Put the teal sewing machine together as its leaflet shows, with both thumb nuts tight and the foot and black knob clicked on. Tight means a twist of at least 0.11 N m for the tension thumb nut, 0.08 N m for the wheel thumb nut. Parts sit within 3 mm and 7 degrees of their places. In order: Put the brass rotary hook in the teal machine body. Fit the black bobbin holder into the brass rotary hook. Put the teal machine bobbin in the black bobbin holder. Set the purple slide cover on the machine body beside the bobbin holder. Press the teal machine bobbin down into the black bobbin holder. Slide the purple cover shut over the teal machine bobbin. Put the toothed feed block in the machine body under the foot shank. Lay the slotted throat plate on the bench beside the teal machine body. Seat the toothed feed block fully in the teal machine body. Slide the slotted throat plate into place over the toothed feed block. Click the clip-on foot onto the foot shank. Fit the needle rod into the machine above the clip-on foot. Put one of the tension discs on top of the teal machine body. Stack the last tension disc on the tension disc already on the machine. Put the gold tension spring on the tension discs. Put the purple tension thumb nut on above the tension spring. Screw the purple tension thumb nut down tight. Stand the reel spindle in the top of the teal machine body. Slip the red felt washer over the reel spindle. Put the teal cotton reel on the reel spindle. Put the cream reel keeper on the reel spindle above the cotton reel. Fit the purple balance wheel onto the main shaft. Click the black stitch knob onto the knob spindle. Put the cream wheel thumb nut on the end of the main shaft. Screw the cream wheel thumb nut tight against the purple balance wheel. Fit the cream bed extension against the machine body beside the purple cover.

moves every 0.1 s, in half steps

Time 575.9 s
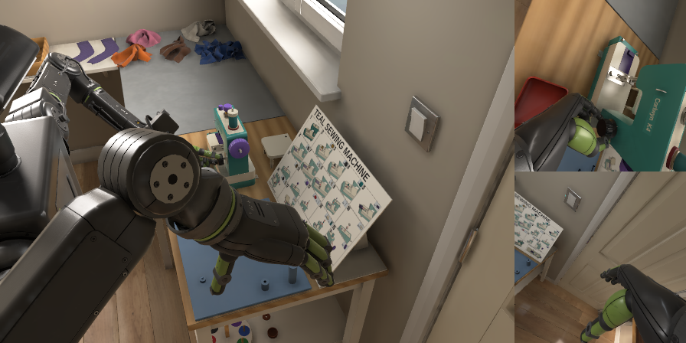C540 R500604327499600500596501530096t515488623i521606624m504606625r487607622l472604602e435587265 L465705507599517501515413453017t514475624i516432625m506455563r490457556l478458551e364634512

L504498501
hold
L502498500
L504500501t504479494
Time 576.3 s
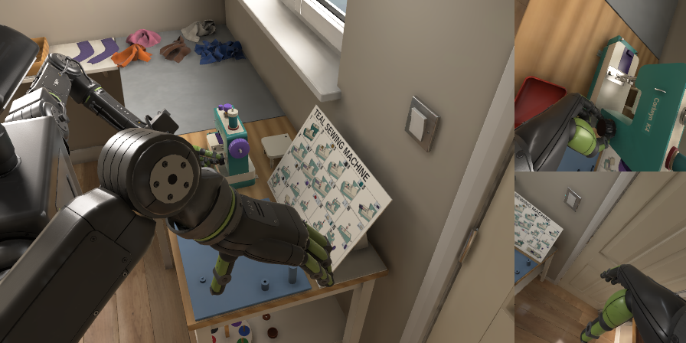C540 R500604327499600500596501530096t515488623i521606624m504606625r487607622l472604602e435587265 L466705508599517501515413453017t513475624i517432625m506455563r490457556l478458551e364634512

hold
L504498501
hold
L502498500t505479494
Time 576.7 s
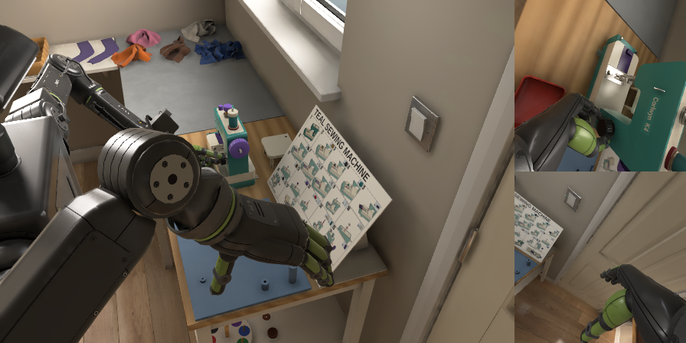C540 R500604327499600500596501530096t515488623i521606624m504606625r487607622l472604602e435587265 L467705508599517501515413453017t514475624i517432625m506455563r490457556l478458551e365635512

L504498501
L506498501
L505498503
L505498503
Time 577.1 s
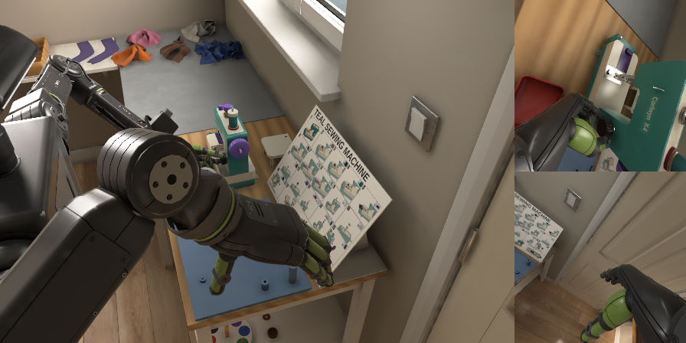C540 R500604327499600500596500530096t515488623i521606624m504606625r487607622l472604602e435587265 L468705508599517500515413453017t515476624i517432625m506455563r490457556l478458551e365636512

L500498500
hold
hold
hold
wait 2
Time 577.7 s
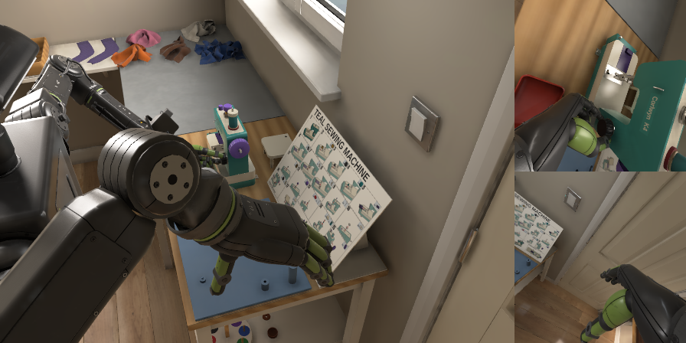C540 R500604327499600500596501530096t515488623i521606624m504606625r487607622l472604602e435587265 L468705508599517501515413453017t515475624i517432625m506455563r490457556l478458551e365636512

hold
L496500499
L493500496
hold
hold
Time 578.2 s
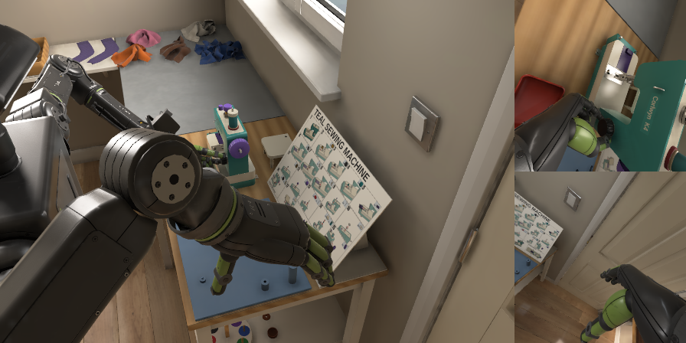C540 R501605327499600500596501530096t515488623i521606624m504606625r487607622l472604602e435587265 L468705508599517501515413453017t516476624i517432625m506455563r490457556l478458551e365636512

L492498498
Lt504478494i501520494
hold
hold
L498498500
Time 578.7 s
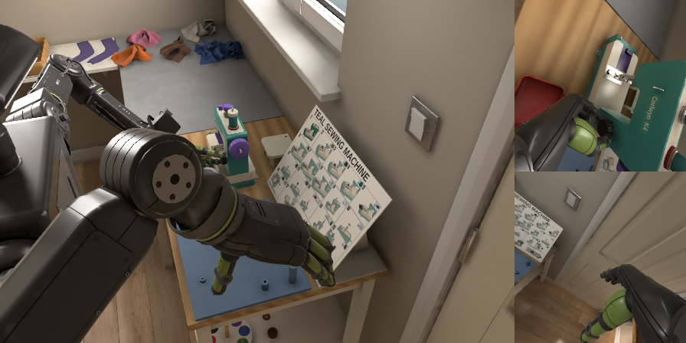C540 R501605327499600500596501530096t515488623i521606624m504606625r487607622l472604602e435587265 L467705508599517501515413453017t516475624i515432625m506455563r490457556l478458551e365635512

hold
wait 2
L498498500
hold
hold
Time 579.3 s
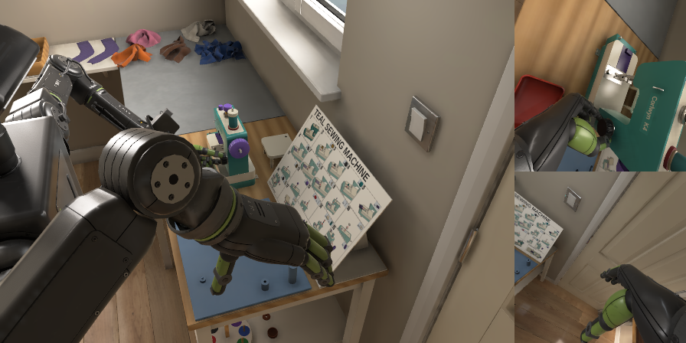C540 R500604327499600500596501530096t515488623i521606624m504606625r487607622l472604602e435587265 L468705508599517501515413453018t516476624i515431625m506455563r490457556l478458551e365636512

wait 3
Lt502479494
hold
hold
Lt501488497i502512497
Lt500499500i500501500
Lt500502500i500498500
Lt501504500i500496500
Lt500507500i500493500m500501502r500501502l500501501
Lt500507500i500493500m500502506r500502504l500502504
Lt499504500i500496500m500502507r500503505l501503504
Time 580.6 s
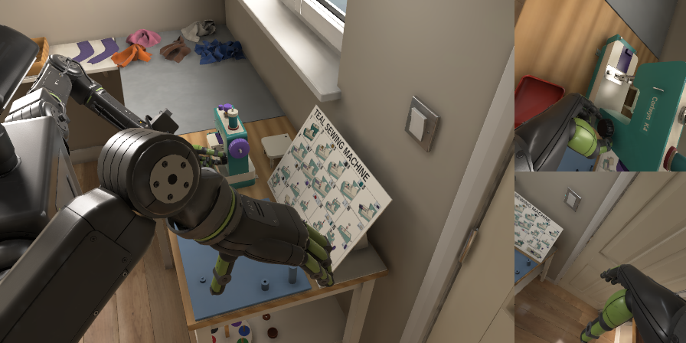C540 R500604327499600500596501530096t515488623i521606624m504606625r487607622l472604602e435587265 L467705508599517501515413453027t516482624i515424626m506456565r490458558l478459552e365635512

Lm500501507r500501506l501502505
L493498496m500500506l501500503
L473500490r500500504l500500503
L447502489504504501500l500500503
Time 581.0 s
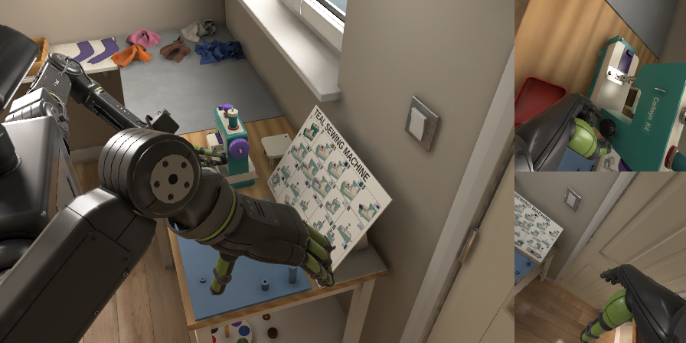C540 R500604327499600500596501530096t515488623i521606624m504606625r487607622l472604602e435587265 L466705507599517501515413453029t515484624i515423625m506457572r490459563l479461557e364634512

L426504492510510500500m500500501r500500502l500500502
L425504498518518502500
L443498506522524503500r500500501l501500501
L463490512524526503500
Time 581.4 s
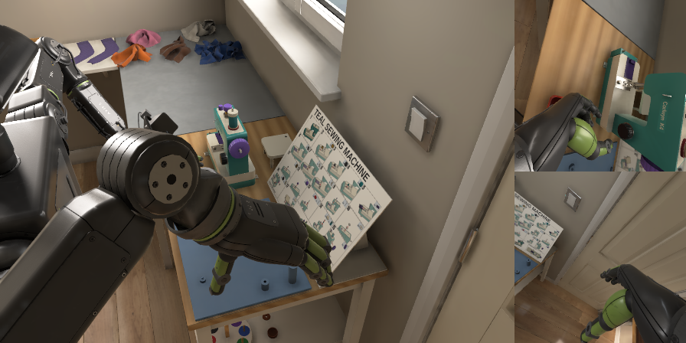C540 R500604327499600500596500530096t515488623i521606624m504606625r487607622l472604602e435587265 L450705506598519491510420441029t515484624i515423625m506457574r490459565l478461559e360622512

L472486514526526504500
L479484512528526504500
L485480511528526504500
L487478512526526504500
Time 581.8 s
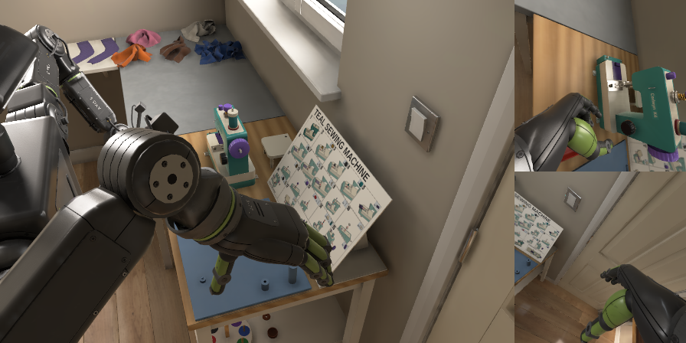C540 R500604327499600500596501530096t515488623i521606624m504606625r487607622l472604602e435587265 L445703509594525476499433426029t515484624i515423625m506457574r490460566l479461560e359614510

L487476512526526504500
L490476510526526504500
L492476509526526504500
L492474510526526504500
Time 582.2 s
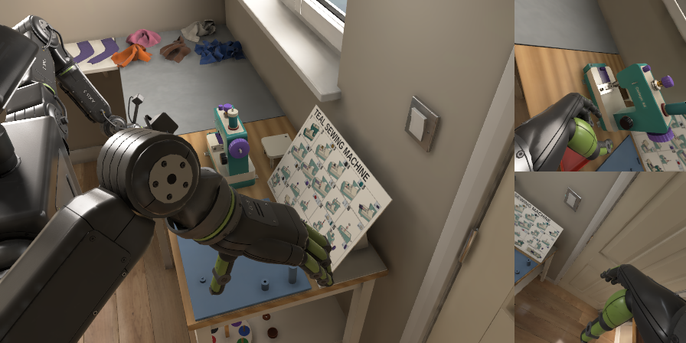C540 R500604327499600500596500530096t515488623i521606624m504606625r487607622l472604602e435587265 L442699510588532465486447417029t515484624i515423625m506457574r490460566l479461560e358607509

L492474509526526504500
L492474507526526504500
L492474509526526504500
L494474509526526504500
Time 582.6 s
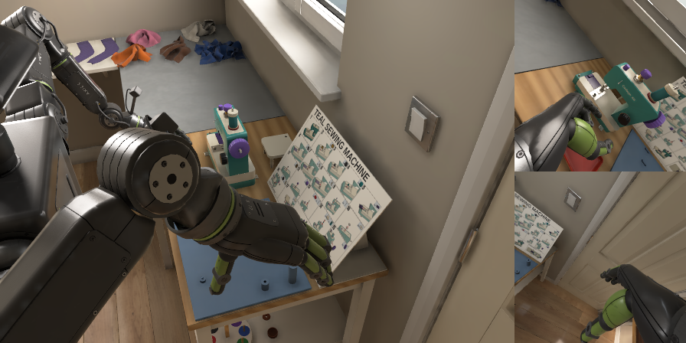C540 R500604327499600500596500530096t515488623i521606624m504606625r487607622l472604602e435587265 L440694512579542456470463412029t515484624i515423625m506457574r490460566l479461560e357601506

L494472507526526504500
L494472507526526504500
L496472507526526504500
L496474507526526504500
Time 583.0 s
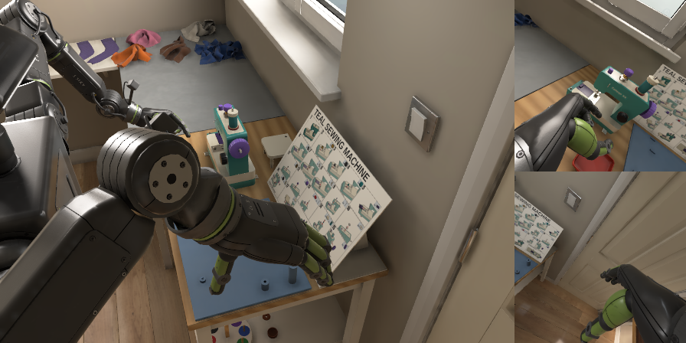C540 R500604327499600500596500530096t515488623i521606624m504606625r487607622l472604602e435587265 L438688514567555450452482414029t515484624i515423625m506457574r490460566l479461560e356595504

L495474505526526504500
L495474505526526504500
L496474507526526504500
L496474507526526504500
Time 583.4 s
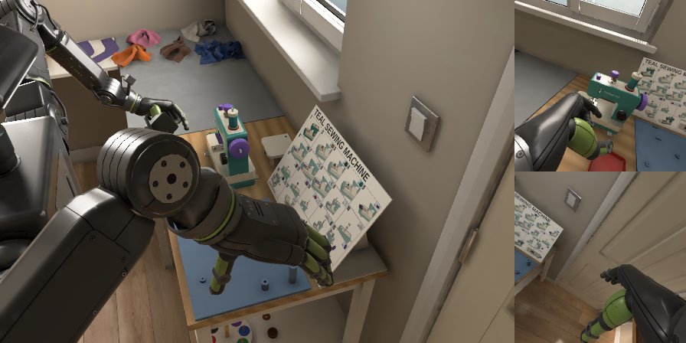C540 R500604327499600500596500530096t515488623i521606624m504606625r487607622l472604602e435587265 L437683516556567450436496423029t515484624i515423625m506457574r490460566l479461560e358589501

L495474505526526504500
L497474505526526504500
L497476505526526504500
L497474503526526504500
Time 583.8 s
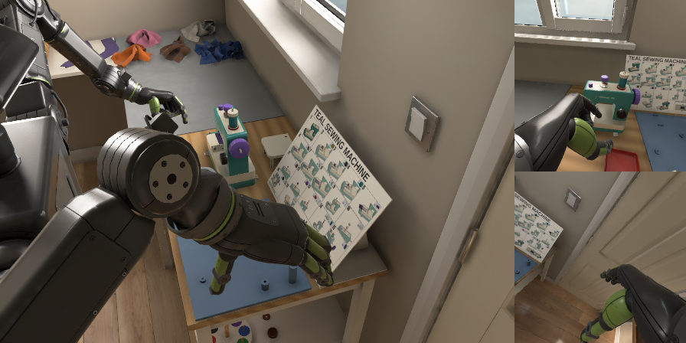C540 R500604327499600500596500530096t515488623i521606624m504606625r487607622l472604602e435587265 L435678517544577455422508438029t515484624i515423625m506457574r490460566l479461560e361584499

L495476505526526504500
L497476505526526504500
L497476505526526504500
L495478503526526504500
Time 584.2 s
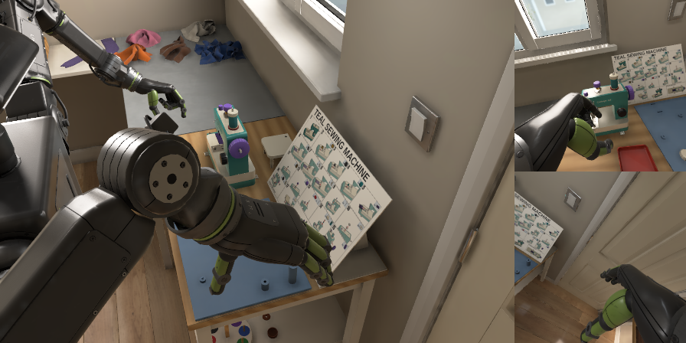C540 R500604327499600500596500530096t515488623i521606624m504606625r487607622l472604602e435587265 L434674519534587463411517457029t515484624i515423625m506457574r490460566l479461560e363579496

L495480503526526504500
L497480503526526504500
L497482503526526504500
L497482503525526505500
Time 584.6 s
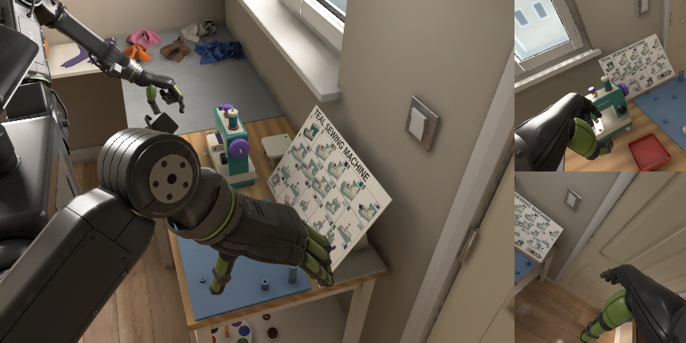C540 R500604327499600500596500530096t515488623i521606624m504606625r487607622l472604602e435587265 L433670520525594476404521479029t515484624i515423625m506457574r490460566l479461560e364575493

L495484503525526505500
L495486503526526504500
L498490502526524504500
L498496502522522503500
